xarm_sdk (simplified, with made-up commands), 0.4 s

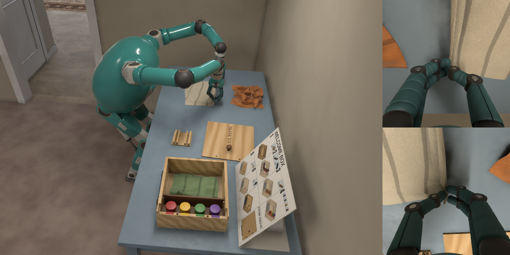R 542 -107 40, 1 -1 -100, 100 0 1, 0, tips 0 -8 144, 12 8 145, -12 8 145. L 542 116 37, 0 0 -100, -100 0 0, 0, tips 0 0 143, 12 1 144, -12 -1 144. Base. Camera 581 -1683 1090, -9 77 -63, 99 14 4
right.set_servo_cartesian([542.2, -106.5, 39.7, 179.6, 0.5, 89.9])
right.set_gripper_position(0)
right.move_thumb(0.0, -7.9, 143.5)
right.move_index(11.5, 8.0, 145.3)
right.move_middle(-11.5, 8.1, 145.0)
left.set_servo_cartesian([542.4, 116.4, 37.1, -179.8, -0.1, -89.8])
left.set_gripper_position(0)
left.move_thumb(0.0, 0.2, 142.8)
left.move_index(11.5, 0.5, 143.9)
left.move_middle(-11.5, -1.4, 144.2)
base.move(0.0, 0.0, 0.0)

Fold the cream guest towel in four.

right.set_servo_cartesian([565.0, -107.0, 28.0, 179.4, 0.5, 89.9])
right.move_thumb(0.0, 8.0, 135.3)
right.move_index(11.5, -4.8, 139.7)
right.move_middle(-11.5, -4.9, 139.0)
left.set_servo_cartesian([566.0, 116.5, 25.3, -179.6, -0.1, -89.8])
left.move_thumb(0.0, -13.6, 134.4)
left.move_index(11.5, 10.5, 138.3)
left.move_middle(-11.5, 8.8, 139.3)
base.move(0.0, -0.1, 0.0)
